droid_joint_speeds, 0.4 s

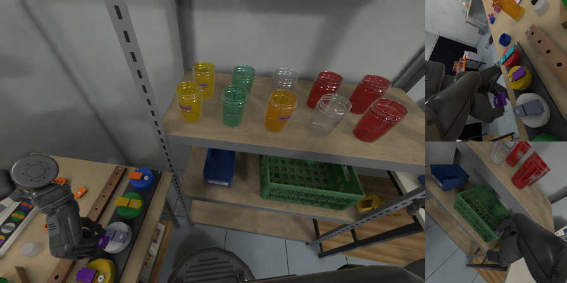R joints -35 27 81 127 77 -99 -26, 136 -522 984, 0 -1 -100, 100 0 0, 24, tips 15 19 124, 15 74 126, 6 43 74, -10 40 66, -22 39 60. L joints 68 79 -89 125 116 -89 -148, 192 271 925, -1 -42 -91, 100 -3 0, 14, tips 15 -26 124, 15 -65 126, 6 -45 64, -10 -43 57, -22 -42 52. Torso joints 341. Base. Camera 71 -8 1428, 64 -7 -76, -11 -99 0

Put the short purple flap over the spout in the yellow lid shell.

[0.00, 0.00, 0.00, 0.00, 0.00, 0.00, 0.00, 0.75, 0.000, 0.000, 0.000, 0.000, 0.000, 0.000, 0.000, 0.000, 0.000, 0.000, 0.000, 0.000, 0.000, 0.000, 0.000, -0.32, 0.13, -0.18, 0.30, -0.36, 0.39, 0.04, 0.99, 0.000, -0.004, -0.002, 0.001, 0.006, 0.000, 0.000, 0.000, 0.000, -0.001, -0.003, -0.002, 0.000, 0.000, 0.000, 0.000, 0.000, 0.000, 0.000]
